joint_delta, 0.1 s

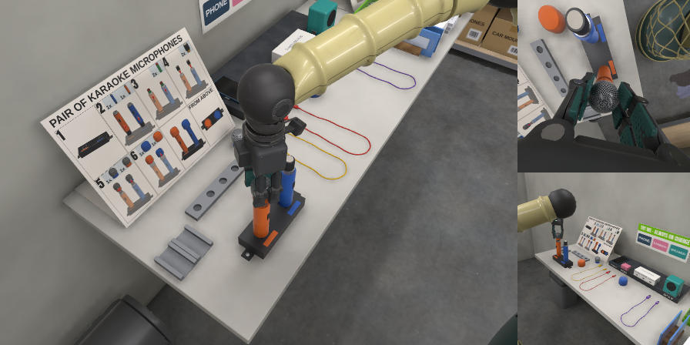R joints 111 11 78 100 109 79 -166, 634 190 204, 1 1 -100, -95 32 0, 40. Torso joints 638. Base. Camera 287 469 815, 49 -38 -79, -61 -79 1

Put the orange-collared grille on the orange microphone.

R494499495502492494503460 B500500500
